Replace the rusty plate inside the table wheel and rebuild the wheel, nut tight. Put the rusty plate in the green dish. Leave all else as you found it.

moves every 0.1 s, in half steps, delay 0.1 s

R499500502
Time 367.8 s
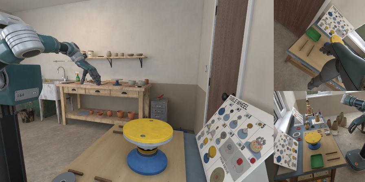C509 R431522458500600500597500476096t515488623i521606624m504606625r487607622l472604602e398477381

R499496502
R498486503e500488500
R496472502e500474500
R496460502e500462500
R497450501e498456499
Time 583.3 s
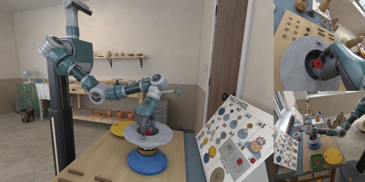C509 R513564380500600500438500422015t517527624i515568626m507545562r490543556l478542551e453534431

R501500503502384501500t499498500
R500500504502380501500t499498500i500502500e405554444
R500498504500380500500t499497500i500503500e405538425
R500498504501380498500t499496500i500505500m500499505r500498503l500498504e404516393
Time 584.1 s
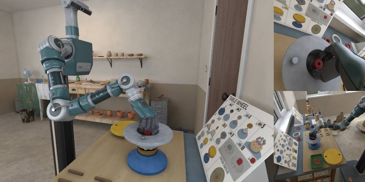C509 R513564380499600500580501440024t516520625i515574626m507543570r490541561l478540555e418548400

R499496502504380498500m500500502r500500502l500500502
R500496500504382498500m500500502r500500502
R498496499504382498500r500500502
R500494500504382498500r500500502l500500502e545450462
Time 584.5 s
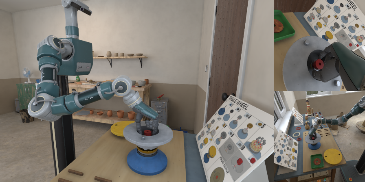C509 R513564381499600499598501518024t516520625i515574626m507543574r490541564l478539558e412540384

R500494500504382498500
R501494503504380498500
R499496502501382498500
R499496502501382498500l501500500
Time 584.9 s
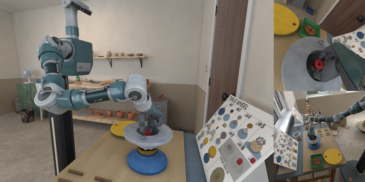C509 R513564381500600500553500585024t516520625i515574626m507543574r490541566l478539559e423529378

R499496502502382501500
R499496502502382501500
R499496502500382500500
R497496501500390500500
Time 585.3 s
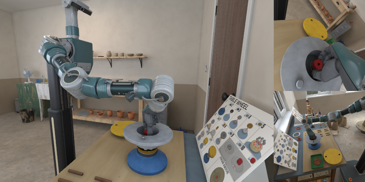C509 R513564381500600501474499596024t516520625i515574626m507543574r490541566l479539559e445515382

R496494500500428500500
R494496501497470501500
R493498500497494501500
hold
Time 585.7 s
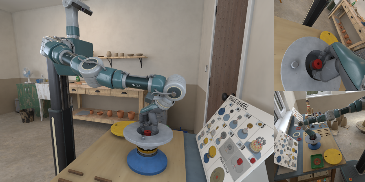C509 R513563380500600500436500577024t516520625i515574626m507543574r490541566l479539559e457505390

R497498505
hold
hold
hold
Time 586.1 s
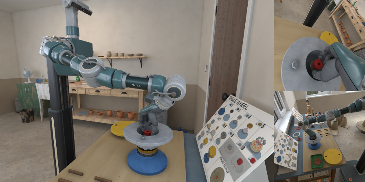C509 R513563380500600500436500577024t516520625i515574626m507543574r490541566l479539559e458504391

R497500505
hold
hold
hold
R493498503500502500500t499503500i500496500
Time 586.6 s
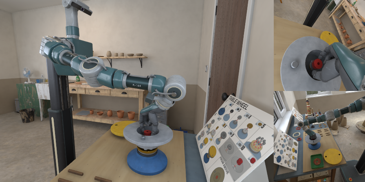C509 R514564381500600500436500577024t516520625i515574626m507543574r490541566l479539559e458504391

R492498502500506500500t499509500i500494500
R493498503500510500500t499505500i500494500
R495498504498518499500t500505500i500493500
R497498505498538499500t500501499i500497499
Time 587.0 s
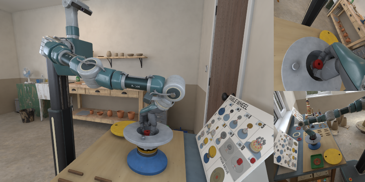C509 R513564380499600500440500580016t515526625i515569626m507543574r490541566l479539559e457505390

R495500504499560497500t501508498i501492498m500500499r500500499l500500499
R495500504501584498500t502515496i502486496m500500497r500500497l500500497e430552454
R498500503500600500500t503518495i503483495
R498498503500608500500i502484495m500500497r500500497
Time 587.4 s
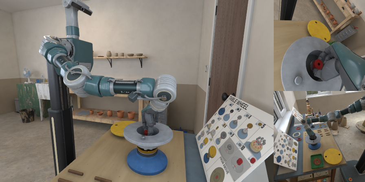C509 R513564380500600500482500598014t514526624i515567625m507544572r490541564l479539558e447513383

R497498505498612499500t503518495m500500497r500500497l501501498
R497498505498612499500i502484495m500500497l501501498
R498498503498612499500m500500497r500500497l501501498
R498498503498612499500t504517495m500500497l500500498
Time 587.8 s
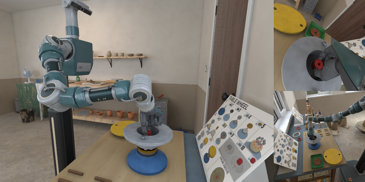C509 R513563380500600500556501583014t513527624i515567625m507544569r490541561l479540555e427526377

R498498503498612499500m500500497r500501497l500500498
R498498503498612499500
R500498504498610499500i502483495m500500497r499501498l500501498e467542534
R500498504498610499500
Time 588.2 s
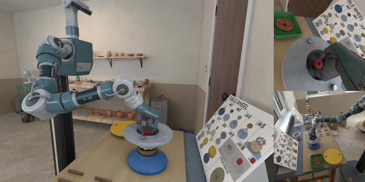C509 R513563380500600500598500520013t514528624i516568625m507544565r491542558l479540553e411535378

R500498504497612501500
R500498504497612501500t504516496m500501499r500501499l500501499
R500498504497612501500
R498498503496612502500
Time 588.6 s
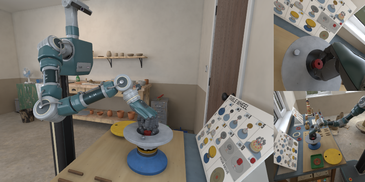C509 R513564380501600501584500446013t515528624i515568625m507544563r490542556l478542551e412543389

R498498503496612502500
R500498504496612502500
R500498504496612502500
R497498505496606502500
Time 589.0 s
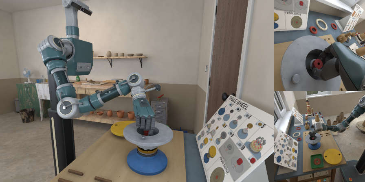C509 R513564380501600501522501403014t516527624i515567625m507545563r490543556l478542551e426547405

R498496503496602502500e588466564
R499494502497602501500e598454596
R497494501499606502500e609432617
R497496508499576502500e583436587
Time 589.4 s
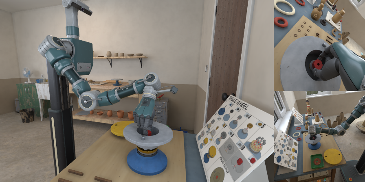C509 R513564380501600500451501413015t516526625i515566625m507545563r490543556l478542551e444541420

R497498508499536502500e542462535
R496496502497508501500
R496496502t500517495
hold
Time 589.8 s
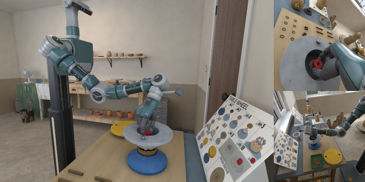C509 R513564380500600500431500428014t517527624i515567625m507545563r490543556l478542551e454533431

R498496503500496500500t499511497i501489497
R499496502500490500500t500502500i500497500
R499496502500474500500t500499500i500501500e479520480
R498496499500436500500t500498500i500501500e443548448
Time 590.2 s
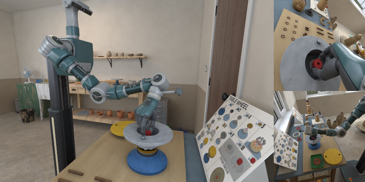C509 R513564380500600500433500425015t517526625i515568626m507545563r490543556l478542551e454533432

R498498499500402500500t500498500i501501500e414566430
R499500502502382501500t500497500i501502500
R500500504502380501500t499495500i500504500m500499503r500499502l500499501e405552444
R501498503501380498500t498495500m500499506r500497503l501498505e405534418
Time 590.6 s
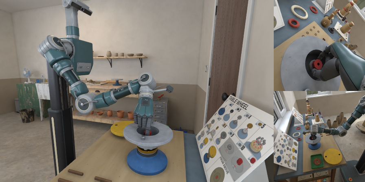C509 R513564380500600500494500400019t517523625i516570626m507545563r490542556l478542551e439544421

R501500503501380498500t498497500r500498506l500499503e406518402
R499500502503378499500m500500506r500499504l501498506
R498498503503380499500m499500506r500500503
R500496504503380499500r500500502
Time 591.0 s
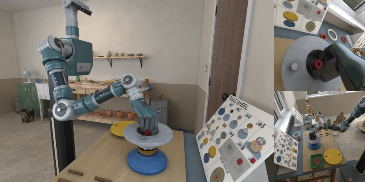C509 R513564380499600500570500428024t516519625i515573626m507543570r490540562l479540556e421549404

R500496504501380498500r500500502l500500502
R499496502504380498500m500500501r500500502
R497498501504380498500r500500502
R500496500504380498500r500500502
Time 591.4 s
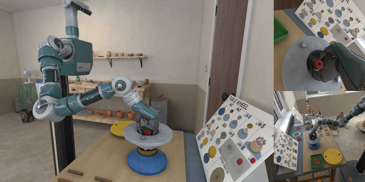C509 R513564380499600500600501503024t515519625i515574626m506543574r490540564l479539559e412543388

R499496502504382498500
R499494502504382498500
R499496502503380499500
R500496500503380499500
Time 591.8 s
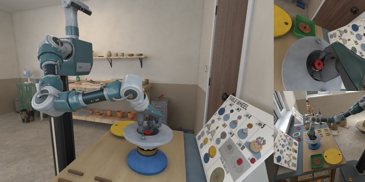C509 R513564380500600500566501575024t515519625i515574626m506543574r490540566l479539559e420532379

R499496502503382499500
R498496503501382498500
R498494503501382498500
R497494501500386500500
